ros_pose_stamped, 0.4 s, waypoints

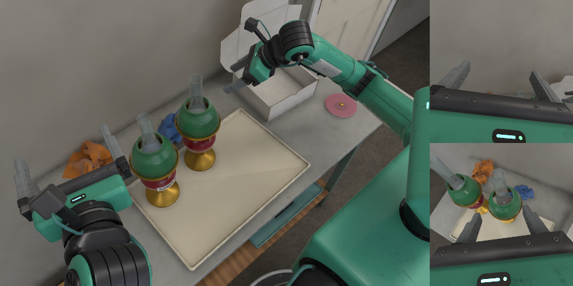R 592 -83 446, 56 40 -73, 59 -81 0, 75. L 452 377 690, 98 -19 -7, -19 -98 2, 110. Base. Camera 103 391 1101, 44 -37 -82, -64 -77 1
right_pose: {position: {x: 0.5921, y: -0.0830, z: 0.4458}, orientation: {x: -0.883, y: -0.287, z: -0.353, w: 0.114}}
right_gripper: {position: 0.0751}
left_pose: {position: {x: 0.4517, y: 0.3770, z: 0.6901}, orientation: {x: 0.729, y: -0.065, z: 0.678, w: 0.072}}
left_gripper: {position: 0.1100}
base: {forward: 0.0000, left: 0.0000, turn_left: 0.000}

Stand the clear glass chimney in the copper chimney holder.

finished: true
